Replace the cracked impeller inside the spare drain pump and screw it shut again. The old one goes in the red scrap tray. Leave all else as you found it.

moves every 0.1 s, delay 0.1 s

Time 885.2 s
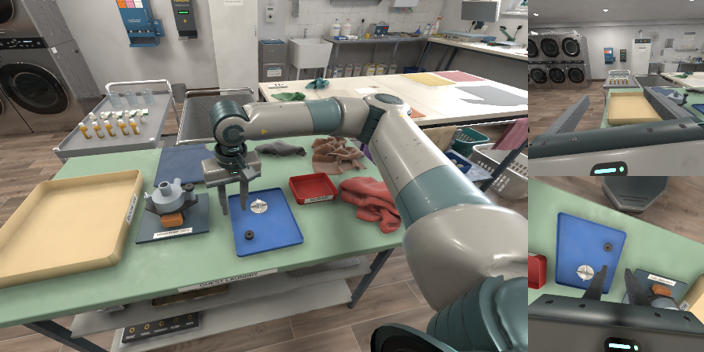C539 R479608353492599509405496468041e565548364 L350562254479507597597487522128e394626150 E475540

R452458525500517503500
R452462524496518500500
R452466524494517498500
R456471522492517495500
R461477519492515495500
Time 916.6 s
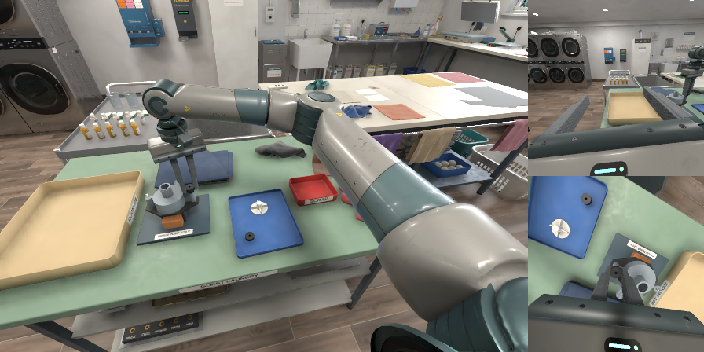C539 R448608368500600500424500435024e533549362 L351563254479507597597487522128e396628151 E475540

R501495499500431500500
R501497499500450500500
R501498499500472500500
hold
hold
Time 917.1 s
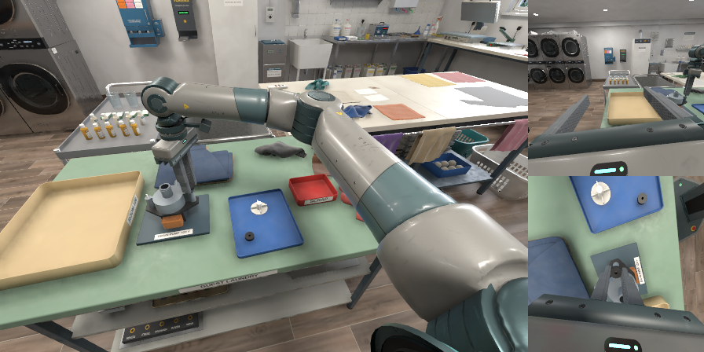C539 R448607368500600500479500402024e533549362 L351563254479507597597487522128e396628151 E475540

hold
hold
R501481500 L504503516499500500500
R504465499501501501500 L506508534498500500497
R518462497504506503500 L508512553497500500500
R535476494506511506500 L510515562497500500500
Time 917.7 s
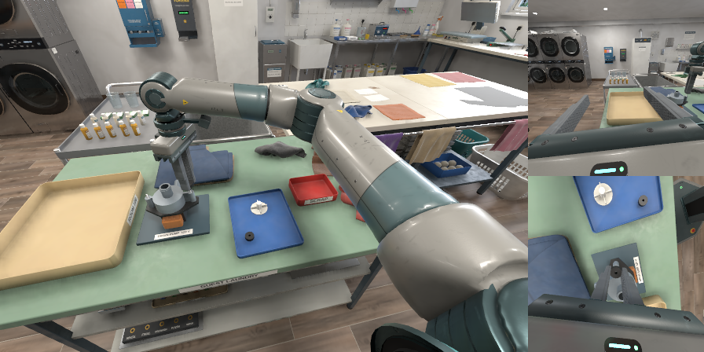C539 R449601368499600501479501402024e534544362 L351565261479508597597488522125e392627154 E475540

R550498491507515508500 L511516567496500500500
R558516489506518508500 L512516569496500500496
R560531487502519505500 L512516570495501501500e462495544
R559540486498519501500e557523500 L512517570495501500495e463495550
R557546485494518497500 L514517569494501500500e465495556
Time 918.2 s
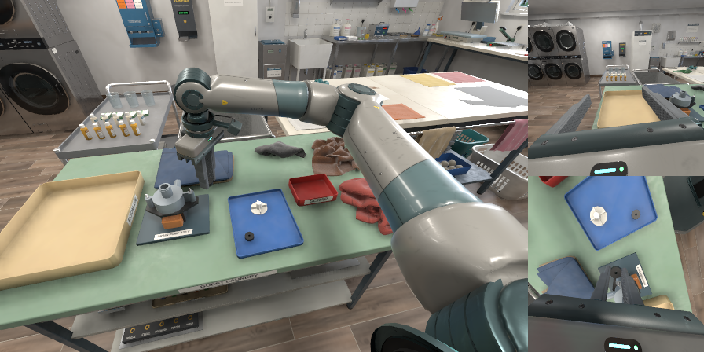C539 R468603365491599510457506410024e560549365 L355572288479514597597489523116e378626170 E475540

R555549485492516495500 L517517568494500500491e469496562
R547552487491513494500 L521516567492500500500e472495569
R537552490493510495500 L526515566490501500483
R523549493495507497500 L534513562487501500500
R512543496 L541511558485502500480
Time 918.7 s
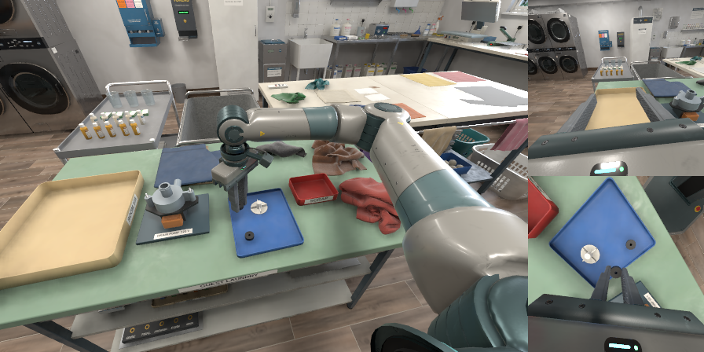C539 R487623360499600501440500420024e573559363 L362579316480524595597491523090e367623197 E475540

R506534498 L550509551482502499500
R502525499 L556506545480503499489
R501515499 L560505540478504499500
L562504538477504499500e502461600
L563503537477505499500e501448591
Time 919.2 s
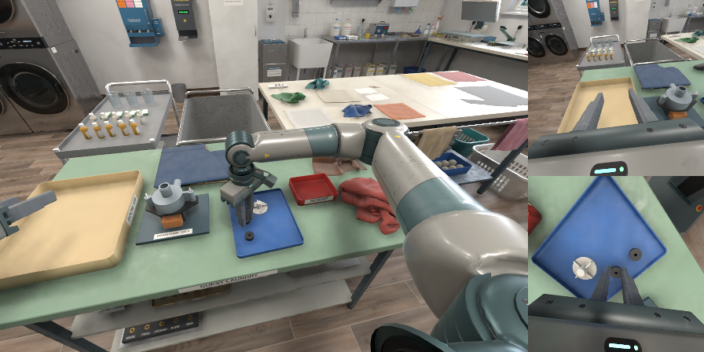C539 R489635359500600500438500421024e574565362 L383583336483548586598496522059e364613237 E475540

L562503537477504499500e499436582
L561503536478505499500e501431573
L561504536478505498500e507429568
L561504536478505497500e513430563
L561504535478505497500e519429559
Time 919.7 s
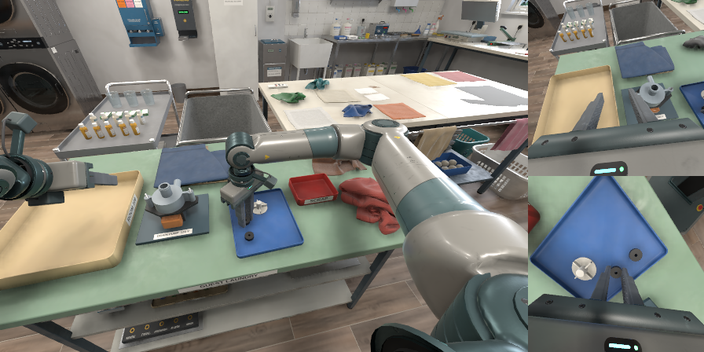C540 R489635359499600500438500421024e574565362 L408585352488573567599501516059e366586268 E475540

L558504533479505497500e521431551
L553504530481505497500e524435544
L541510523486504497500e519452530
L529517516491503497500e512470517
L516521508495502497500
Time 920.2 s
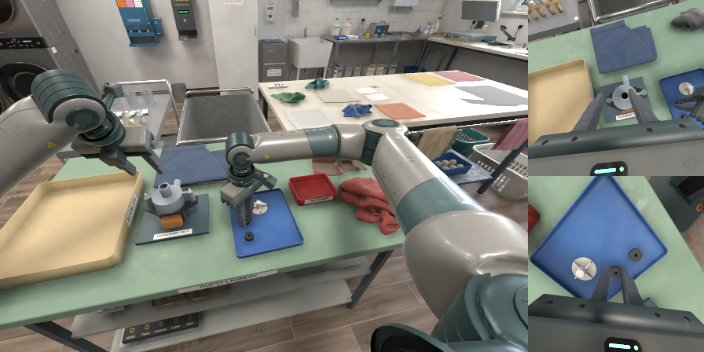C540 R489635358499600500439499421024e574565361 L429588364493589546599502510059e374562285 E475540

L508520503
L503513500
L501507499
hold
hold
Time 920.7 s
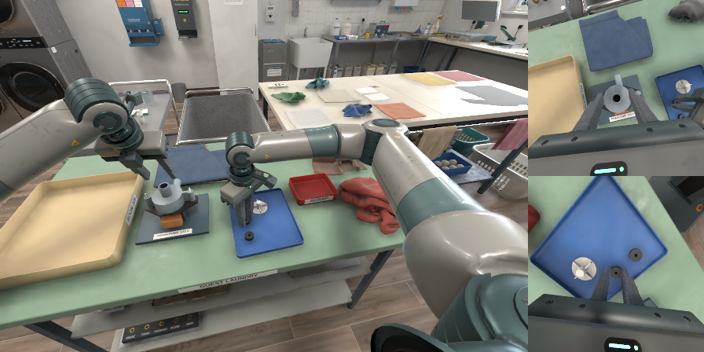C540 R489635359499600500439500421024e574565361 L432594366496590543600500509059e375563285 E475540

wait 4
L500498498
hold
hold
hold
L500511499
L499523499
L499532499
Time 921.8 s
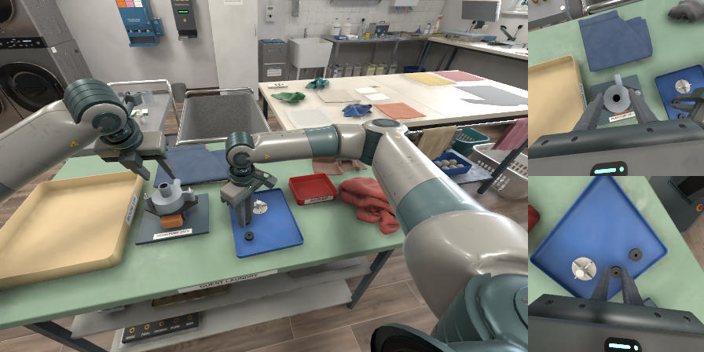C540 R489635359499600500439499421024e574565362 L432595366496590543600500509059e374564284 E475540

L499532499
L500526499
L500521499
L500512499
L500506499
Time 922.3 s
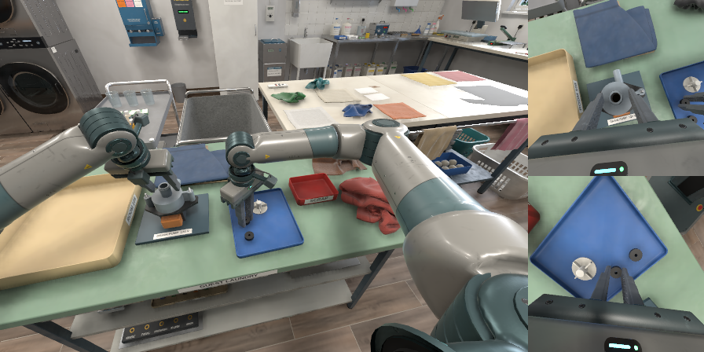C540 R489635358499600500438499421024e574565361 L432607366496590543600500509059e374571283 E475540

hold
hold
R501500499500500499517 L500499499500500500460
L500499499500500500460
R500500499 L500499499500500500460
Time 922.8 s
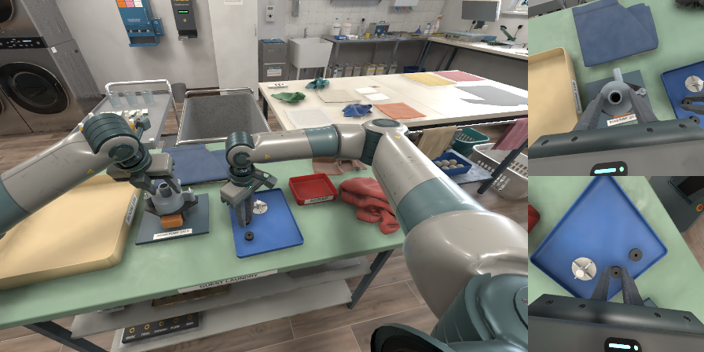C540 R489635358500600500438500421041e574565362 L432608366496590543600500509035e374571282 E475540

L500498499500500500490
L500498499500500500490
L500498499500500500490
R500496499 L500496499
R500482499 L500481498
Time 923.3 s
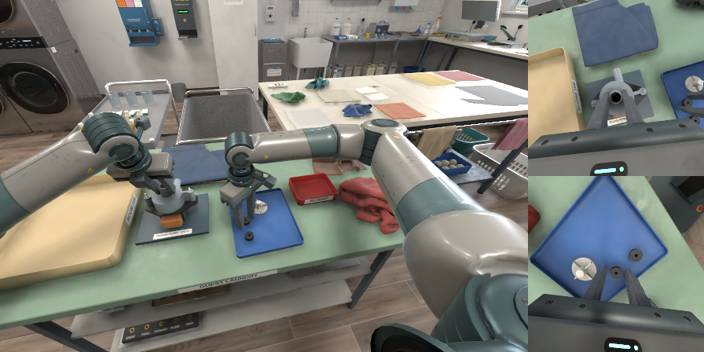C540 R489635358500600500438500421041e574565361 L432608366496590543600500509029e374571282 E475540

R498465499501501501500 L500463498
R487451501503504503500 L498445497501499500500
R473446503505508505497 L494437493500498500500
R458449504507512507500 L481445482500495500500e489463494
R447454506508515509500 L466462469499492500500e474466477
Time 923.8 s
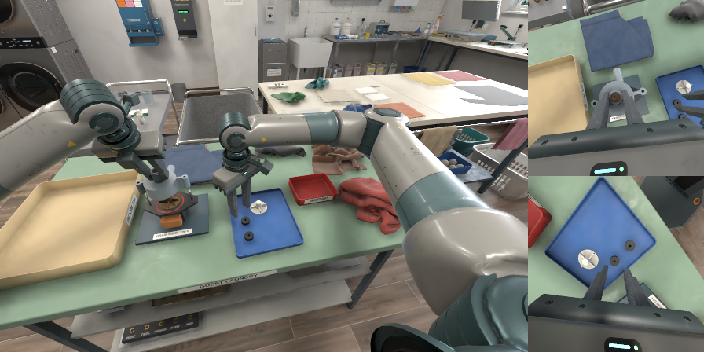C540 R482618360496600505433500426038e569556363 L430588364495590543599500511029e373559284 E475540

R440459507508517510500 L453481458499489499500
R437460506506518509500 L447494452499488499500e460485454
R436464505502519506500e465487502 L445502450498487499500e460488448
R437467505499520503500e436480496 L445506449498487500500e461492446
R438473504495520499500 L446508450498487500500e465500446
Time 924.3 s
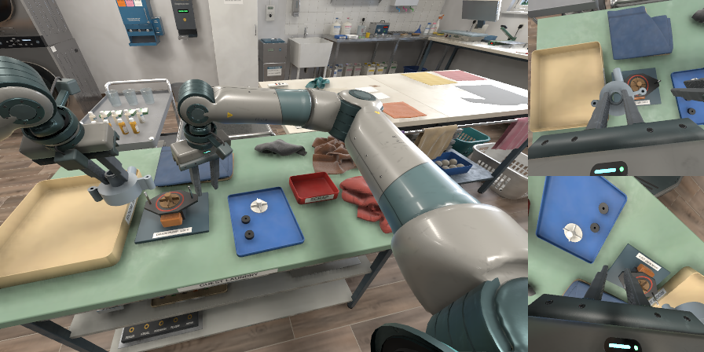C540 R458601363487598513416496445038e550548364 L409583346489591541596500527029e357550265 E475540

R440475503492519495500 L447509451499487500500e469505446
R445480501490518494500 L450509455499488500500
R452484501491516493500 L456508459499489500500
R464495500493512494500 L464506466499491500500
R476507500495508496500 L472504473499493500500
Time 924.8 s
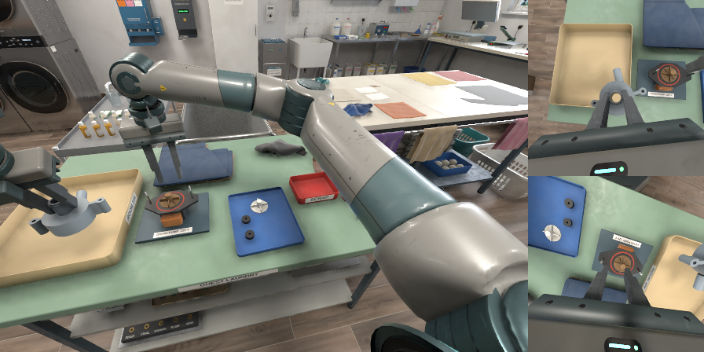C539 R436594364498600502405499468038e521541358 L389588329483591537590499543029e347553245 E475540

R489515500 L483502482500495501500
R496517500
R500512501 L499499497
hold
hold
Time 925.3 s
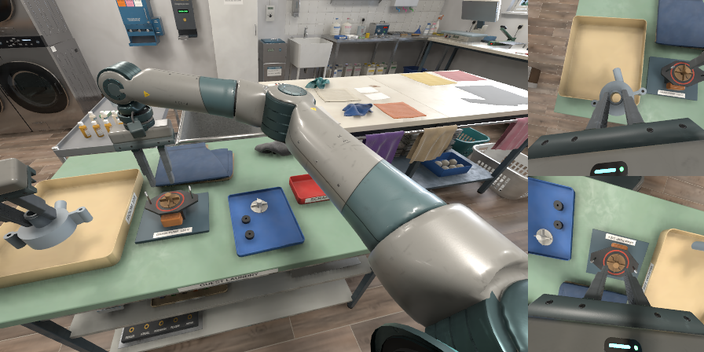C540 R432600365500600500404500471038e516544356 L385589325481591536588500547029e345553239 E475540

hold
hold
R502499499
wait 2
L503498500
hold
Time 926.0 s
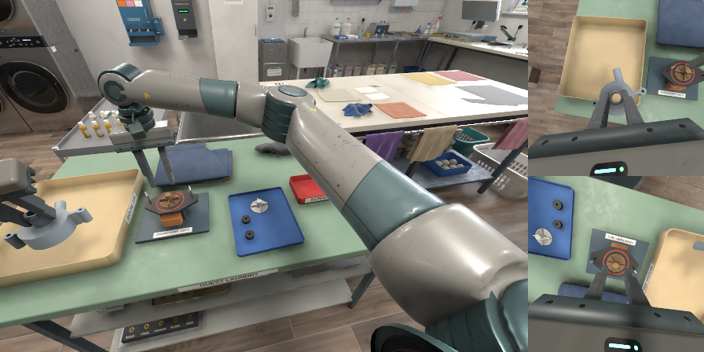C540 R432600365500600500404500471038e517544356 L384589325481591536588500547029e345553239 E475540

hold
hold
hold
R501511499
R501523499
R502531499
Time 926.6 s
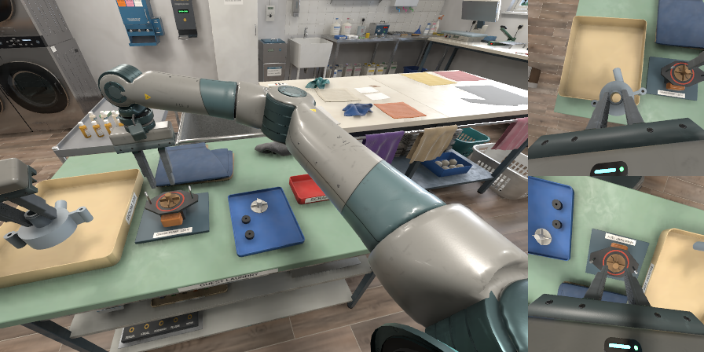C539 R432603365500600500404500471038e517546357 L385588325481591536588500547029e345553240 E475540

R502530500
R502526499
R501519499
R501512499
hold
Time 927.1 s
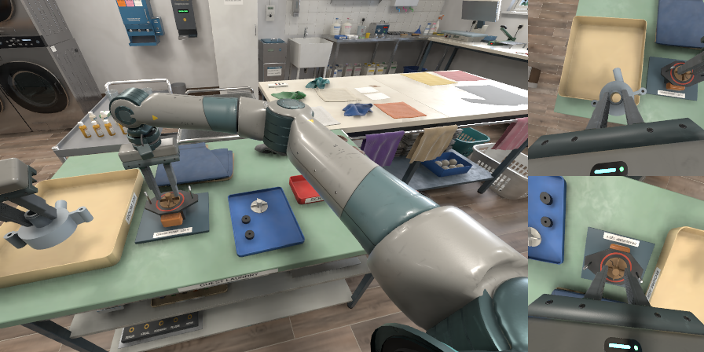C540 R432613364500600500404500471038e517552357 L385588325481591536588500547029e345553240 E475540

hold
R502499500500500500462
hold
hold
hold
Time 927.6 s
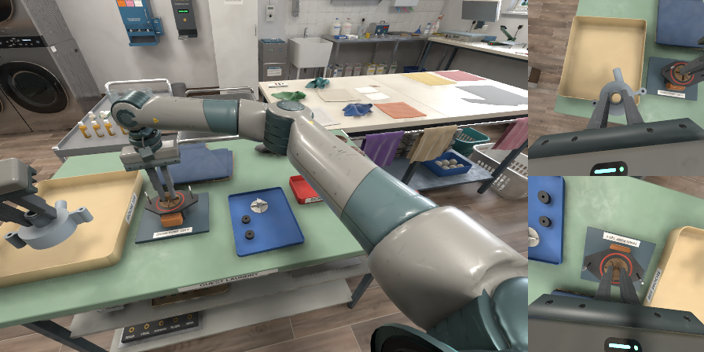C540 R432614365500600500404500471017e517552357 L385589325481591536588500547029e345553240 E475540

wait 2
R501493499
R501488499
R501482499
R501475499 L502498499500500500500
R502472499
R502473499
R502482499
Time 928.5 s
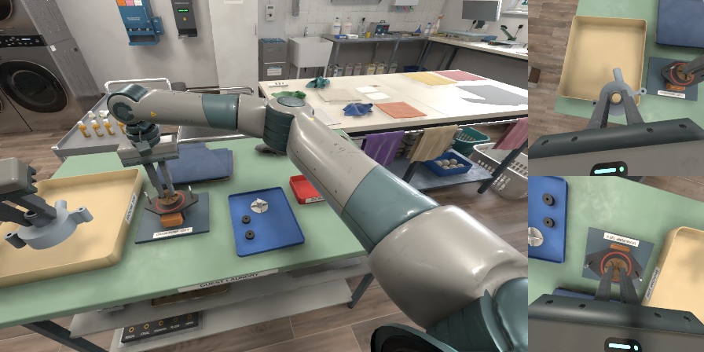C540 R432607364500600500404500471017e517548356 L385588325481591536588500547029e345553239 E475540

hold
hold
hold
hold
hold
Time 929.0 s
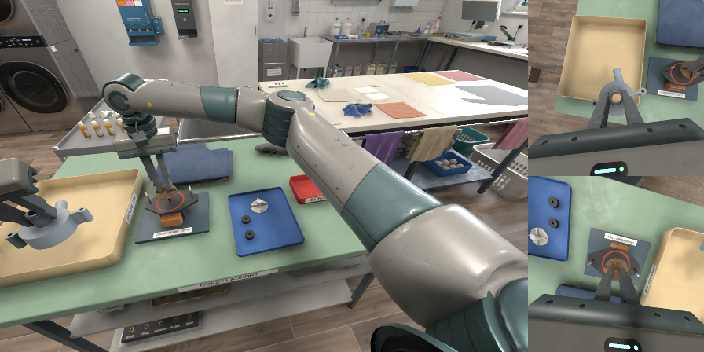C540 R432605365500600500404500471017e517547356 L385589325481591536588500547029e345553239 E475540

hold
R503481500501501500500
R506465501501502501500
R520461506505507504500
R536471511508512507500
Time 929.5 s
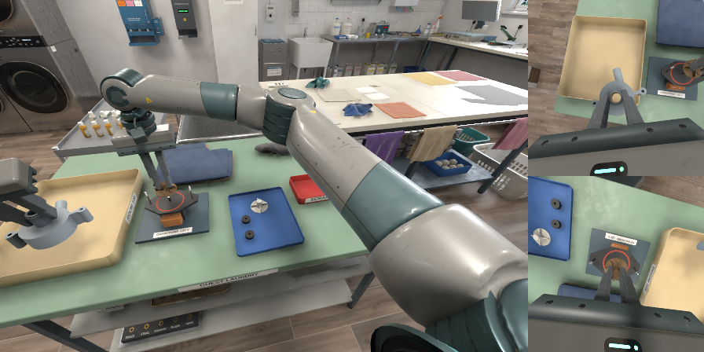C540 R433598365500600501404500473017e519542357 L385589325481591536588500547029e345553239 E475540

R550486516511516510500
R556496518512517511500
R559502518512518512500 L502498500
R559504518511519512500
R561504518510520512500
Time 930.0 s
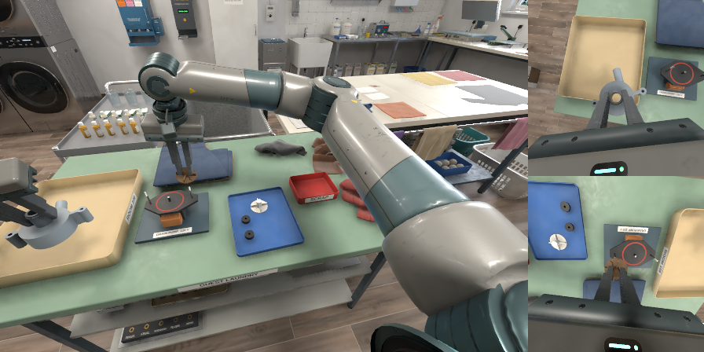C540 R453594372487597519401488494017e548543363 L385588325481591536588500547029e345553239 E475540

R564504518508520512500
R568505519507521511500
R571506519505521510500
R573506519503522507500
R573507518500522505500
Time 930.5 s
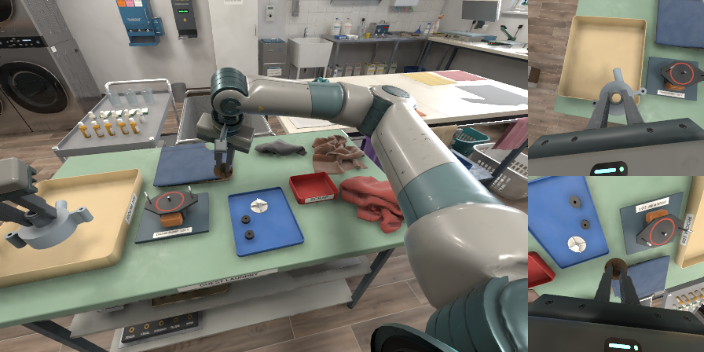C540 R479596380480592534406472520017e580548361 L385588325481591536588500547029e345553240 E475540

R573508517496522503500
R573510517493522502500
R573512515490522501500
R572514514488521500500
R569514513486520499500e541503480
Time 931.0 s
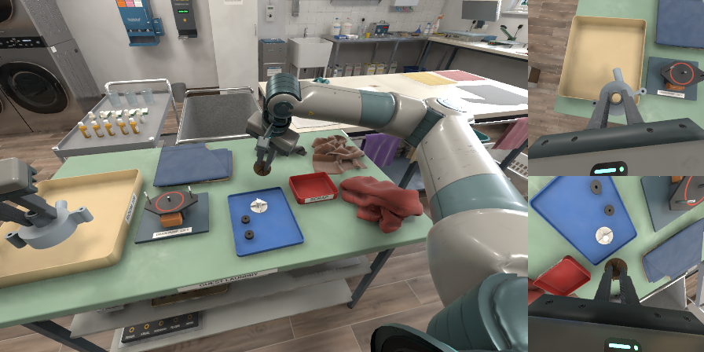C540 R509601387486594532419471550017e603552353 L385588325481591536588500547029e345553240 E475540

R566515511484520498500e534502482
R564516510484519497500e528501484
R562515509484519497500
R559514509485518496500
R553514507486517496500
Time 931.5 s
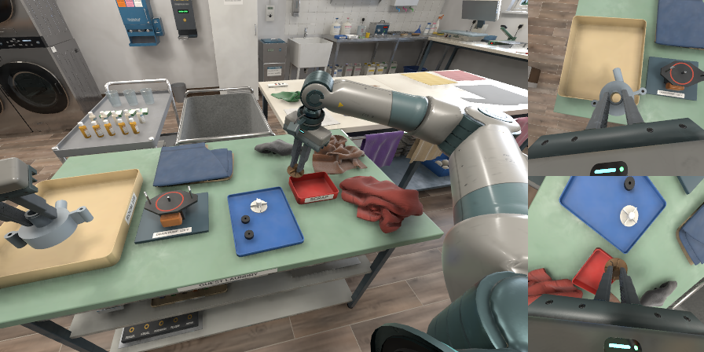C540 R535607392495599513436487575017e616553346 L384588325481591536588500547029e345553240 E475540

R541518505489513496500
R529522504492509497500
R516523502
R507521500
R502513499
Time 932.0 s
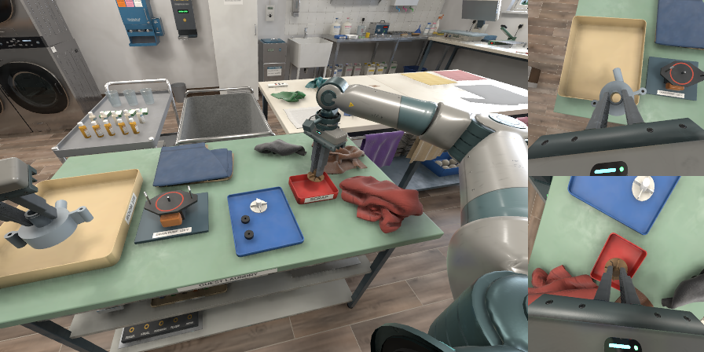C540 R549616394500600500447500585017e618555344 L384588325481591536588500547029e345553240 E475540

hold
R500501499
hold
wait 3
R499499498
R498499498
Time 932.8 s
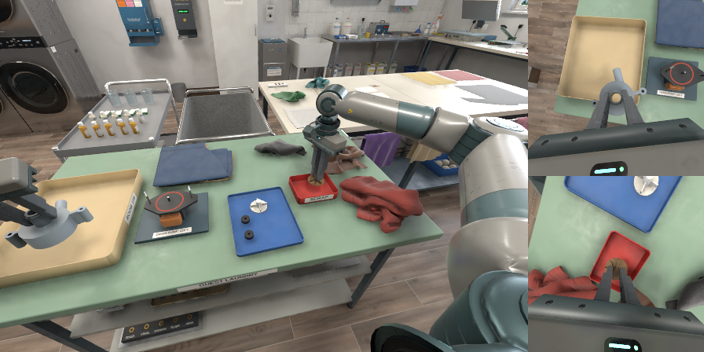C540 R550619394500600500448500585017e618556344 L384588325481591536588500547029e345553240 E475540

hold
hold
hold
hold
R498509500
R495520501
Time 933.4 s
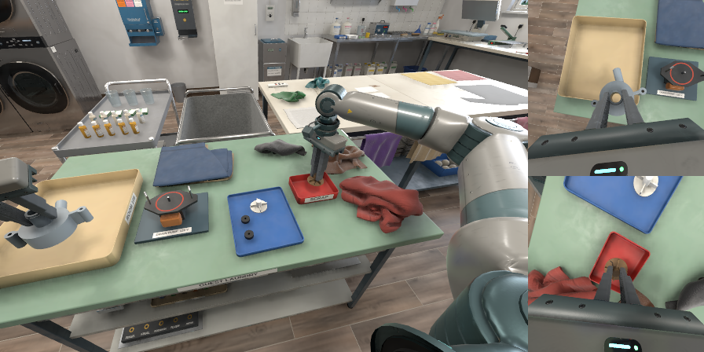C540 R549619394500600500448500585017e618556344 L384588325481591536588500547029e345553240 E475540

R495528501
R496528501
R498524500
R500518499
R500511499
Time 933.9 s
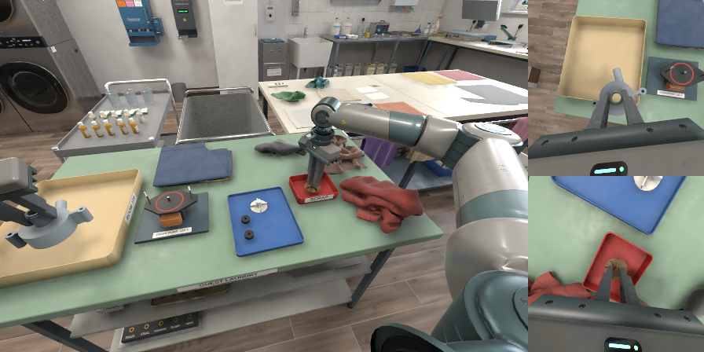C540 R548629394500600500448500585017e617560344 L384588325481591536588500547029e345553240 E475540

hold
hold
hold
R500499498500500500520
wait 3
R500499499
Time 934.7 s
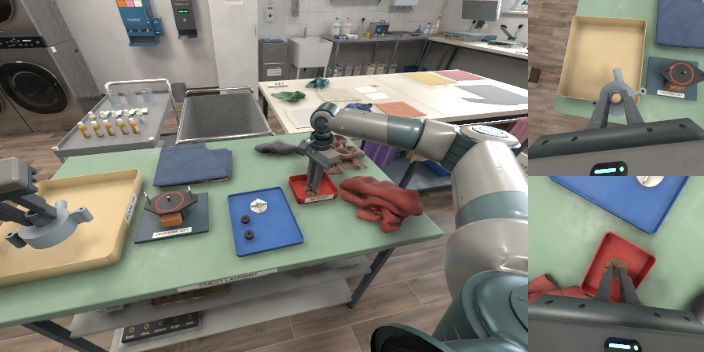C540 R548631394500600500448500585017e617561344 L384588325481591536588500547029e345553240 E475540

hold
R500496499
R500481499
R498464499501501501500
R489451495503504501500e496482504
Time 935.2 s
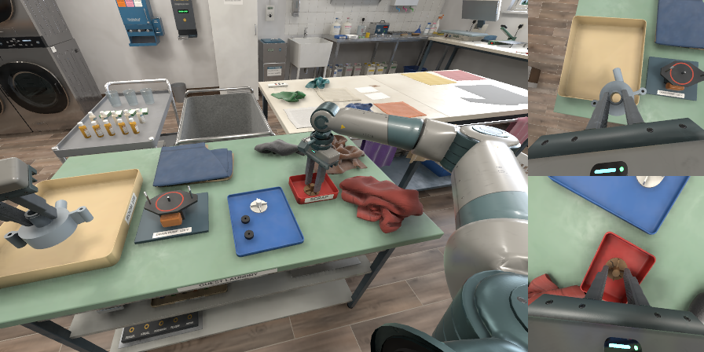C540 R548629394500600500448500585037e617559344 L384588325481591536588500547029e345553240 E475540

R477450491506508502500e493480506
R462462485509513503500e489487508
R450478481512516504500e482494512
R441490477510519504500
R435494474507521504500
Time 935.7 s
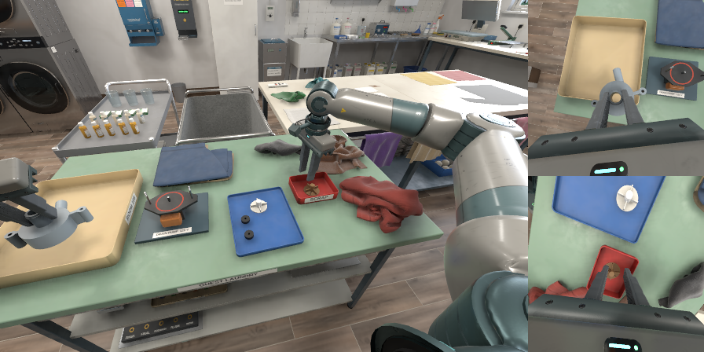C539 R535613390498599511461489591037e612554348 L384588325481591536588500547029e345553240 E475540

R434496471500522503500
R436497469494522502500
R442498470490520500500
R449500472488518499500
R461507478490514499500
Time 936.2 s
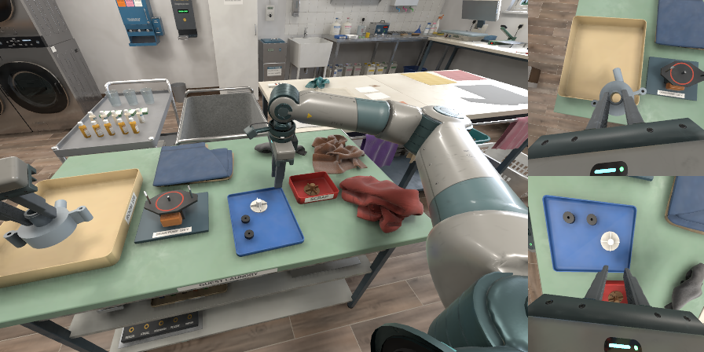C540 R509612379499600509490491599037e591555358 L385588325481591536588500547029e345553240 E475540

R473515484493510499500
R486519490496505500500
R494519495
R499513498
hold
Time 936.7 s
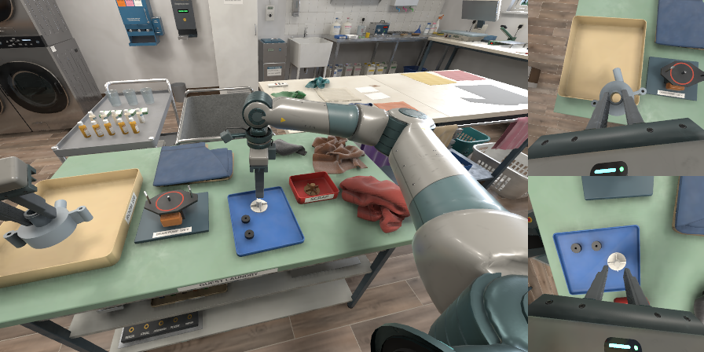C540 R500618374500600500501500600037e584559360 L385588325481591536588500547029e345553240 E475540

hold
hold
hold
R499509500
R497518501
R497525501
